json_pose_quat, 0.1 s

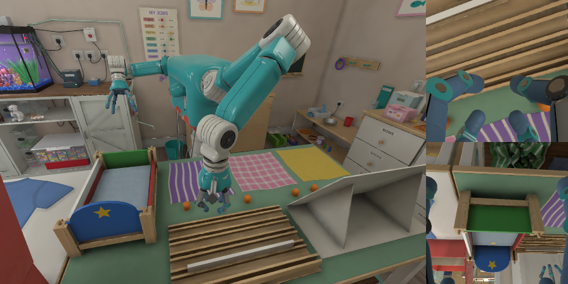R 396 7 226, 7 55 -83, -62 67 40, 126, tips 0 -73 123, 72 0 123, 0 72 123, -72 0 123. L 217 621 141, 1 0 -100, 96 27 1, 36, tips 0 25 123, 25 0 123, 0 -25 123, -25 0 123. Base. Camera 386 953 546, -38 -78 -50, -91 42 3
{"right": {"position": [0.396, 0.007, 0.226], "rotation": [0.128, -0.307, 0.906, 0.262], "gripper": 0.126, "thumb": [0.000, -0.073, 0.123], "index": [0.072, 0.000, 0.123], "middle": [0.000, 0.072, 0.123], "ring": [-0.072, 0.000, 0.123]}, "left": {"position": [0.217, 0.621, 0.141], "rotation": [0.003, 0.605, 0.796, 0.002], "gripper": 0.036, "thumb": [0.000, 0.025, 0.123], "index": [0.025, 0.000, 0.123], "middle": [0.000, -0.025, 0.123], "ring": [-0.025, 0.000, 0.123]}, "base": [0.000, 0.000, 0.000]}

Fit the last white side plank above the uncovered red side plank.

{"left": {"position": [0.196, 0.663, 0.124], "rotation": [0.002, 0.566, 0.825, 0.003]}}
